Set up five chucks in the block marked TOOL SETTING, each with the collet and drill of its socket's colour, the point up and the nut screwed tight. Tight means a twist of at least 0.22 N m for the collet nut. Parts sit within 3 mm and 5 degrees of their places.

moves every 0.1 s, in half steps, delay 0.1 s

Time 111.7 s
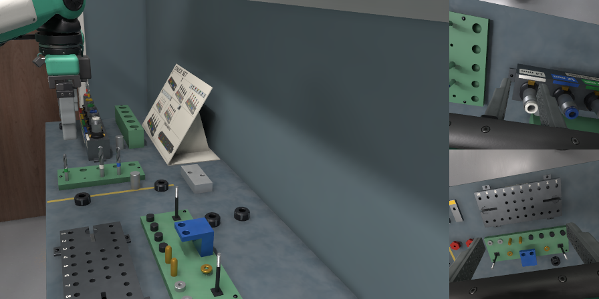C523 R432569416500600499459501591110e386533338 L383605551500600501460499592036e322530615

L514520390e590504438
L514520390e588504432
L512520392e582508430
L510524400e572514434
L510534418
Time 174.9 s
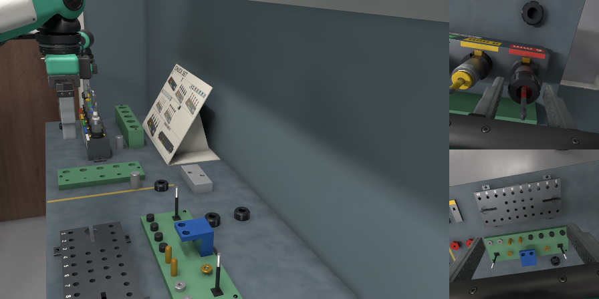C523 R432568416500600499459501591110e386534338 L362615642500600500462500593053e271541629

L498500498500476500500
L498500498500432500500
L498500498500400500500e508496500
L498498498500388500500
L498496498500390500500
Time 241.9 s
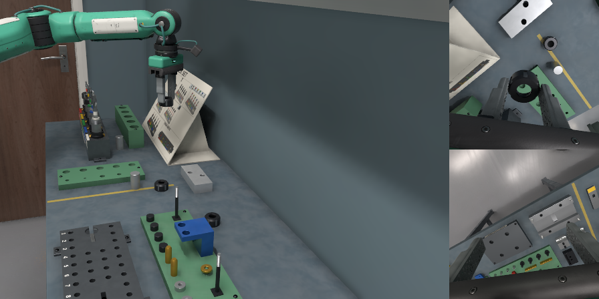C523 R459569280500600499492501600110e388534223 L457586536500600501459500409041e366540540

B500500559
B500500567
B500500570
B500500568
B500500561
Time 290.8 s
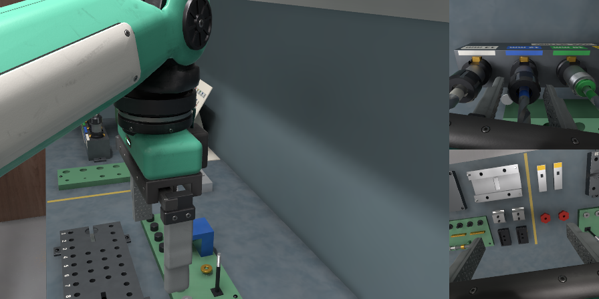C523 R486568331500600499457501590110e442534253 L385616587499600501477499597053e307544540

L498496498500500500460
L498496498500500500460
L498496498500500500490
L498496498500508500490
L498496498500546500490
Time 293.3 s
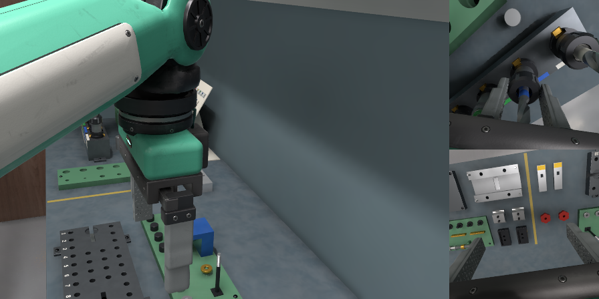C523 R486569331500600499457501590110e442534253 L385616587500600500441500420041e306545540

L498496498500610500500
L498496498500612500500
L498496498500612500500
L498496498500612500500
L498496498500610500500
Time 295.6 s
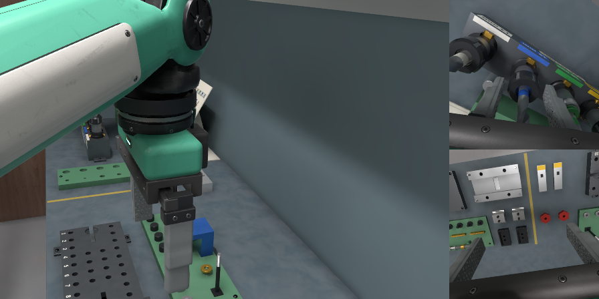C523 R486569331500600499457501590110e442534253 L385615587500600500421500561053e306545540

L498498498500392500500
L498498498500390500500e504496500
L498498498500388500500
L500498498500388500500
L498498498500388500500
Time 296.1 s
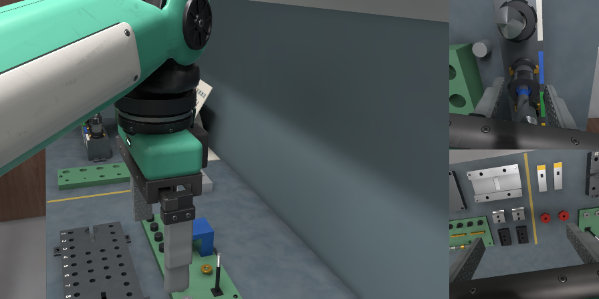C523 R486569331500600499457501590110e442534253 L385615587500600500406500465053e306545540

L498498498500388500500e506492500
L498498498500388500500
L500496498500390500500
L498496498500390500500
L498498498500388500500
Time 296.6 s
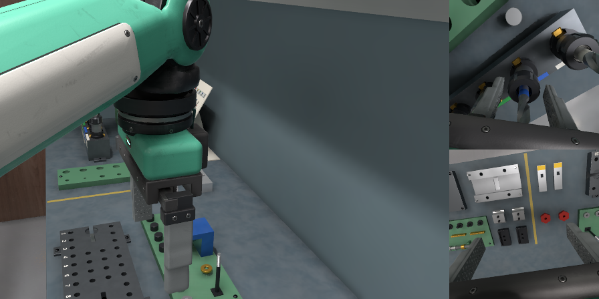C523 R486569331500600499457501590110e442534253 L385615587499600500480500402053e306544540

L498498498500388500500
L498498498500388500500e506492500
L498498498500390500500
L500496498502388500500
L498498498500386500500
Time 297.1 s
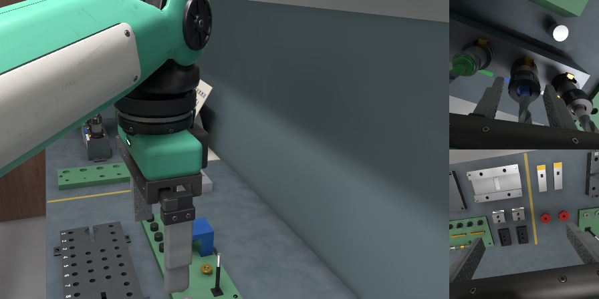C523 R486569331500600499457501590110e442534253 L385615587500600500566500425053e306544540

L498498498500388500500
L498498498500390500500
L500498498500388500500e506494500
L500496498500388500500
L500496498500390500500
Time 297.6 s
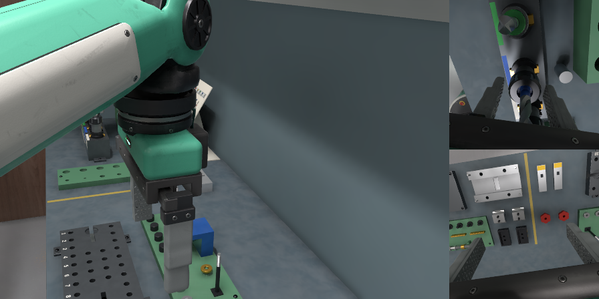C523 R486569331500600499457501590110e442534253 L385615587500600500596500528053e306544540

L498498498500388500500
L496498498500388500500e508494502
L498498498500388500500
L500498498500388500500
L498498498500388500500
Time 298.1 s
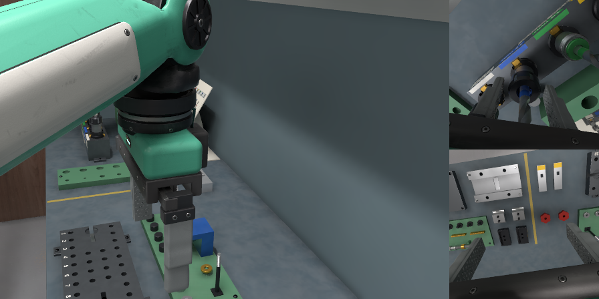C523 R486568331500600499457501590110e442534253 L385615587500600500525500597053e306544540

L498496498500398500500
L498498498500434500500
hold
L498498498500496500500
hold
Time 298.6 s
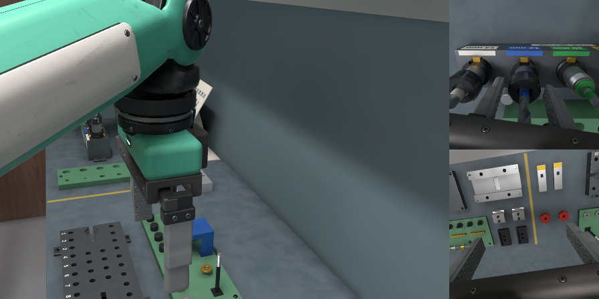C523 R486569331500600499457501590110e442534253 L385615587499600501476499597053e306544540

hold
L500496500500500500460
L500496500500500500460
L498498498500500500460
L498498498500500500490
L498498498500508500490
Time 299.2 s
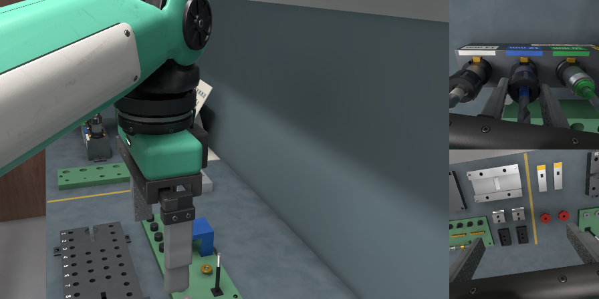C523 R486569331500600499457501590110e442534253 L385615587499600500476499597041e306544540

L498498498500546500490e506492500
L498498498500586500500
L498498498500608500500
L498498498500612500500
L498498498500612500500
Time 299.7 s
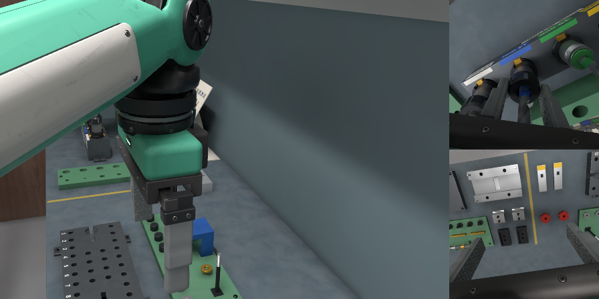C523 R486569331500600499457501590110e442534253 L385615587499600501547500588041e306544540

L498498498500612500500e504498500
L498498498500610500500
L498498496500610500500
L498498496500612500500
L498498496500612500500e504496500
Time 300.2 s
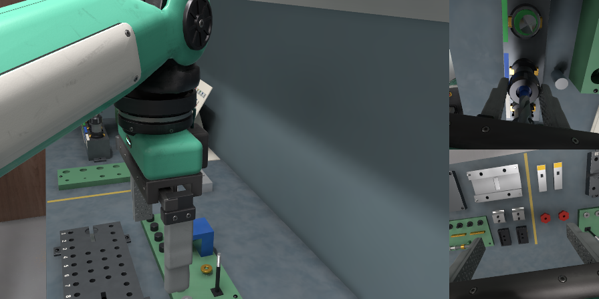C523 R486568331500600499457501590110e442534253 L385615587499600501599500516041e306544540

L498498496500612500500
L498498496500612500500
L498498498500610500500
L498498498500610500500
L498498498500612500500e506496500
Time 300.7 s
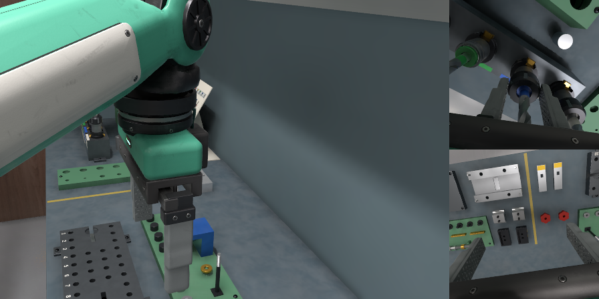C523 R486569331500600499457501590110e442534253 L385615587500600501565501424041e306544540

L496498498500614500500
L496498498500612500500
L496498498500612500500
L498498498500612500500
L498498498500612500500e506494500
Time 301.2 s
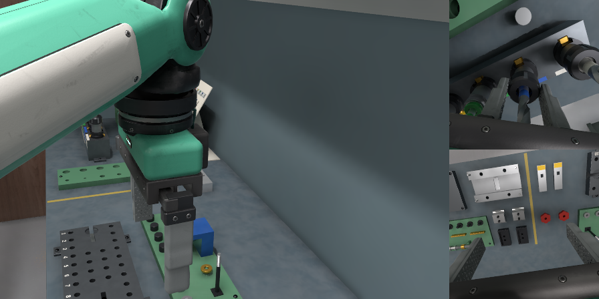C523 R486568331500600499457501590110e442534253 L385616587500600500459500409041e306545540

L498498498500612500500
L498498498500612500500
L498498498502614500500
L496498498502614500500
L498498500500612500500e506496500
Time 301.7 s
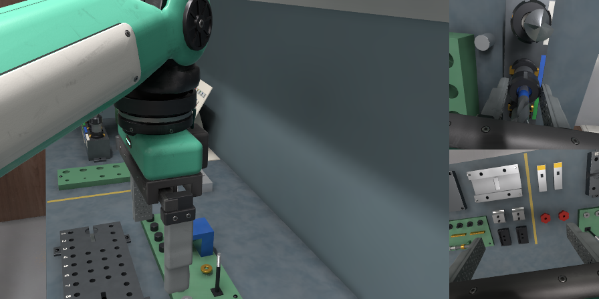C523 R486569331500600499457501590110e442534253 L385616587500600501402500478041e306545540

L498498500500612500500
L498498498500610500500
L498498498500604500500
L498498498500566500500
L498498498500526500500
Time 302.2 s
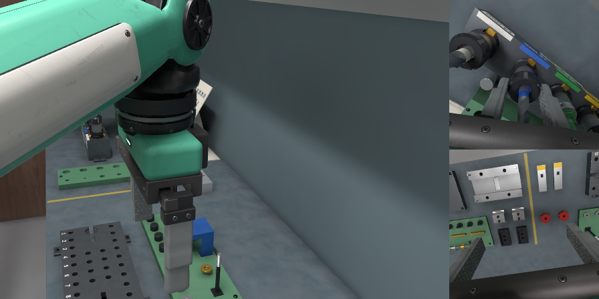C523 R486568331500600499457501590110e442534253 L385616587499600500427499568041e306545540

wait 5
L498500498
hold
hold
L500498500500500500512
L500498500500492500500
L500498500500456500500
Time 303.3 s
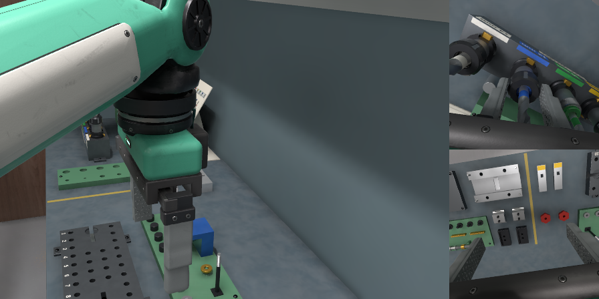C523 R486569331500600499457501590110e442534253 L385616587499600500430499571052e306545540

L498498498500416500500e506490500
L498496498500396498500
L498496498500390498500
L498498498500390500500
L500498498500392500500
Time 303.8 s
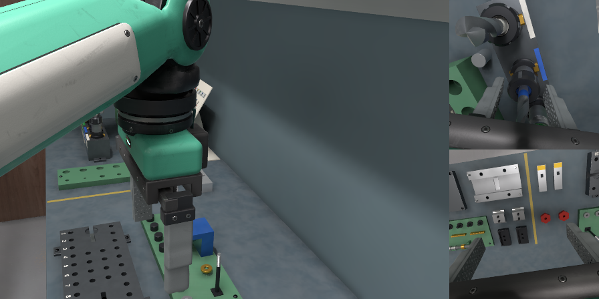C523 R486568331500600499457501590110e442534253 L385616587500600500401500488053e306545540

L500496498500394500500
L498498498500392500500e506492500
L498498498500390500500
L498496498500390500500
L498498498500392500500
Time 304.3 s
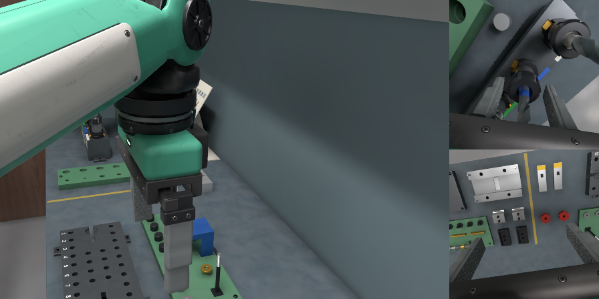C523 R486569331500600499457501590110e442534253 L385616587499600500456500410053e307544540

L498498498500392500500
L498498498500392500500
L498498498500390500500e504496500
L498496498500392500500
L500496498500392500500
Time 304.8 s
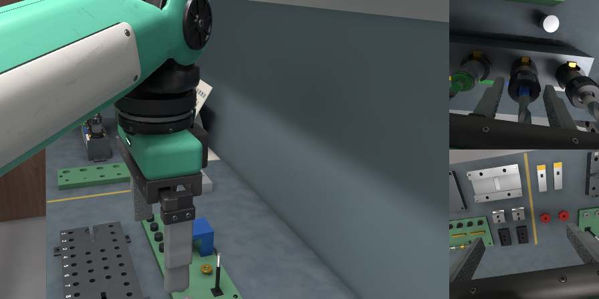C523 R486568331500600499457501590110e442534253 L385616587500600500543500410053e306544540

L498498498500392500500
L498498500500392500500e506492500
L498498500500392500500
L500496498502392500500
L498498496500392500500
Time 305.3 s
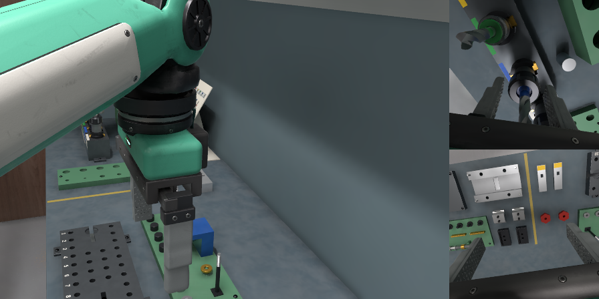C523 R486569331500600499457501590110e442534253 L385615587500600501600500497053e306544540

L498498498500392500500
L498498498500392500500
L500496498500390500500e506494500
L498496498500392500500
L500496498500392500500
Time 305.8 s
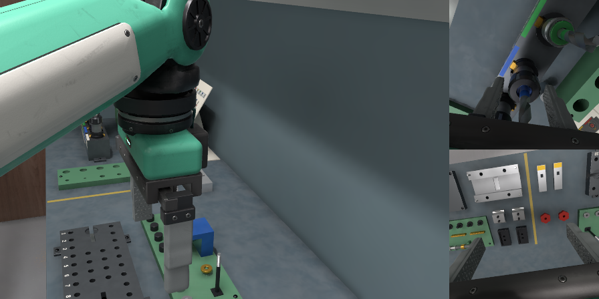C523 R486569331500600499457501590110e442534253 L385615587500600501565500576053e306544540

L498498498498392500500
L498498498500398500500
L498498498500434500500
Le506492500
hold
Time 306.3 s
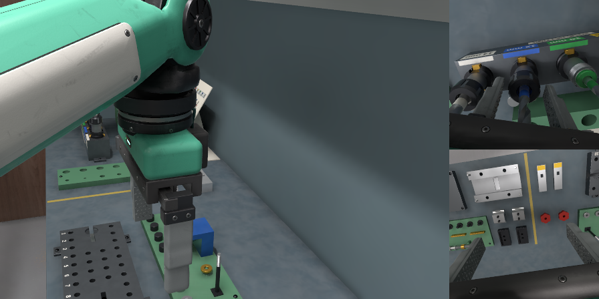C523 R486569331500600499457501590110e442534253 L385615587500600500492500600053e306544540

hold
L498498498500500500500
hold
L498498498500500500460
L496500498500500500460
L496502498500500500460
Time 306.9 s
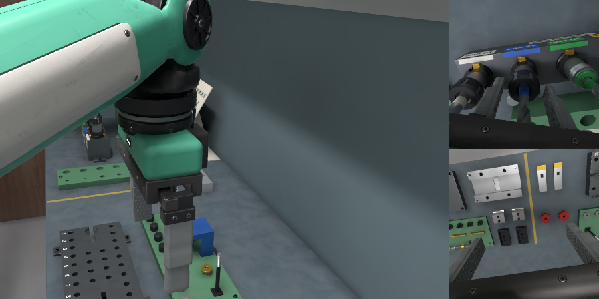C523 R486568331500600499457501590110e442534253 L385615587500600501492499600043e307543540

L496502498500500500490
L496502498500508500490
L496502498500546500490
L496502498500586500500
L496502498500604500500
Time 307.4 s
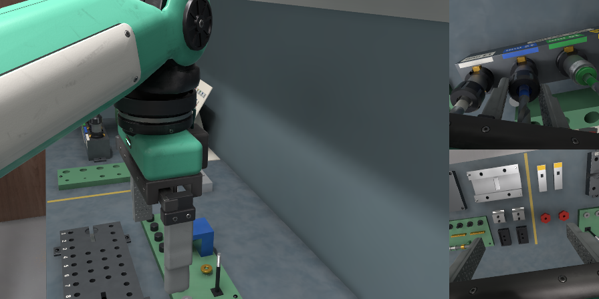C523 R486569331500600499457501590110e442534253 L385615587500600501506499600040e306543540

L496502498500610500500
L496502500502612500500e508496502
L496502500502612500500
L496502500502610500500
L496502500502610500500
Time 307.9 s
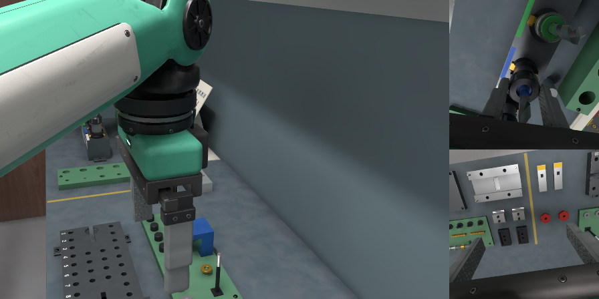C523 R486569331500600499457501590110e442534253 L385615587500600500586500550040e306544540

L496502500502612500500
L496502500500610500500e506494500
L496502500500612500500
L496502500502612500500
L496502500502612500500
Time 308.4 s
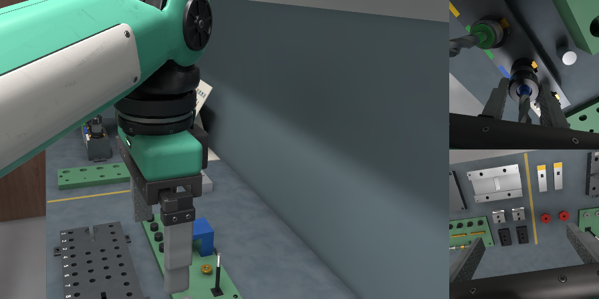C523 R486569331500600499457501590110e442534253 L385615587500600500583500445040e306544540

L496502500500610500500
L496502500500610500500
L496502498500612500500e504496500
L496502498500612500500
L496502498500612500500
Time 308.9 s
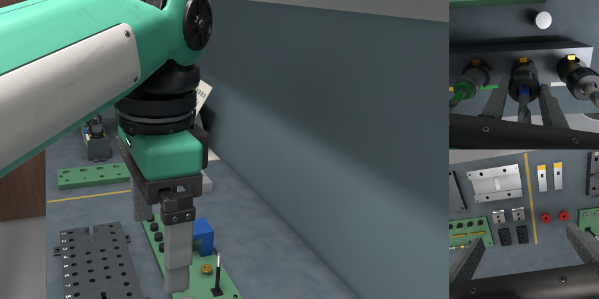C523 R486568331500600499457501590110e442534253 L385616587500600500498500400040e306544540

L496502500502612500500
L496502500502612500500
L496502500502612500500
L496502500500604500500e506494500
L496502498500578500500
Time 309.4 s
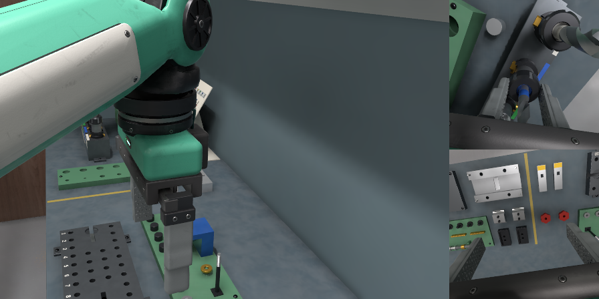C523 R486569331500600499457501590110e442534253 L385616587500600500414500449040e306545540

L496502498502550500500
L496502498502536500500
L496502498500532500500
L496502498500524500500
L496502498500516500500
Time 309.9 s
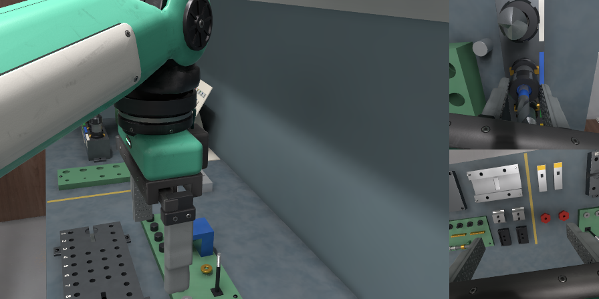C523 R486569331500600499457501590110e442534253 L385616587500600501401500485040e306545540

L496502498500514500500
L498498498500498500500
hold
hold
hold
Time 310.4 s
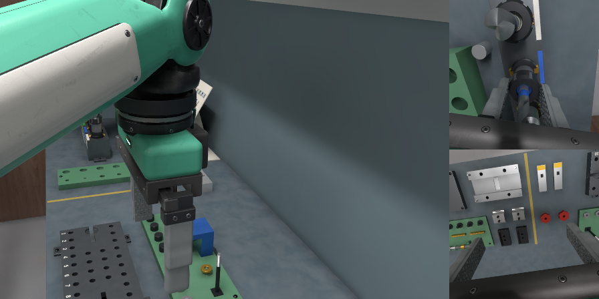C523 R486569331500600499457501590110e442534253 L385616587500600501400500490040e306545540

hold
L498498498500500500520
hold
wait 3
L500496498
L500492498
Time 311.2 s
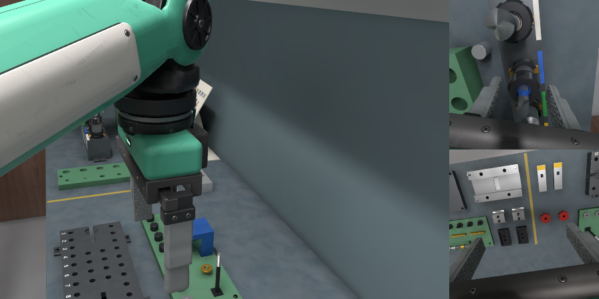C523 R486568331500600499457501590110e442534253 L385616587500600501400500490060e306545540

L498482500
L498466498500498500500
L496438498500486500500
L496410498500472500500
L498394498500466500500
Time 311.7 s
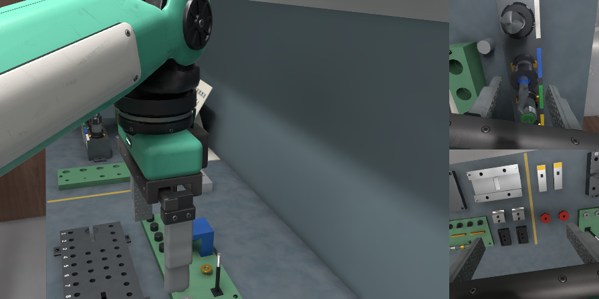C523 R486568331500600499457501590110e442534253 L385606587500600501401500483060e305544540

L498396496500466500500
L504408490500466500500
L514430482500466500500e516474500
L532466464500466500500
L548498446500466500500
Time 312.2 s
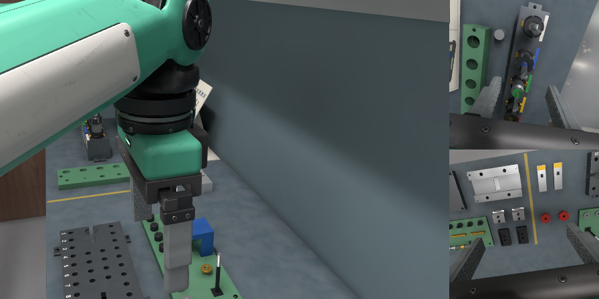C523 R486569331500600499457501590110e442534253 L387583585501600501412501453060e306539539

L562522432500466500500
L570532426500466500500
L572538422500466500500
L572538420498464500500
L570536422498466498500e558486502
